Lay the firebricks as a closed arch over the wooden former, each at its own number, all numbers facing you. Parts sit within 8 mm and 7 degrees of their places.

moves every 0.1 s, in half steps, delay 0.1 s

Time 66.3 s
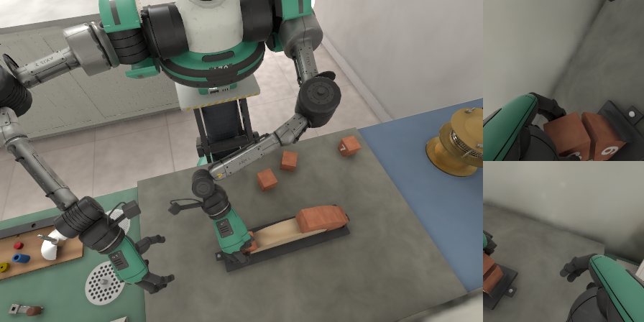C560 R451659267537590523528513405077t515501624i524593626m507593626r490540566l479539560e370589340 L501670279541591503478507597044t515485624i523425625m506426626r490457556l478458551e545608348

L502508504
hold
L500498500
L500496500
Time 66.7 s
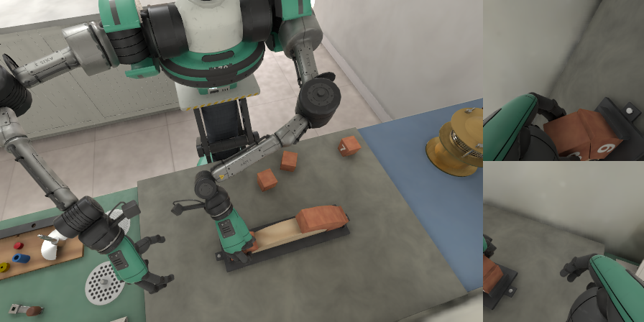C560 R450659267537590523528513405077t515501624i524593626m507593626r490540566l479539560e370589340 L501672279541591503478507597044t515485624i523425625m506426626r490457556l478458551e545609348

hold
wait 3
L501494503
Lt500462488
hold
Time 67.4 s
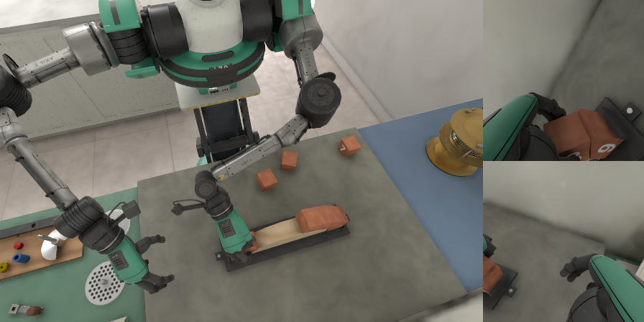C560 R450659267537590523528513405077t515501624i524593626m507593626r490540566l479539560e370589340 L502672279542591503478507597044t515485624i523425625m506426626r490457556l478458551e545609348

hold
L500500500t501480496i499510498m500510497
Lt501500500i500500501m500501500
Lt501501500i500499500m500499500
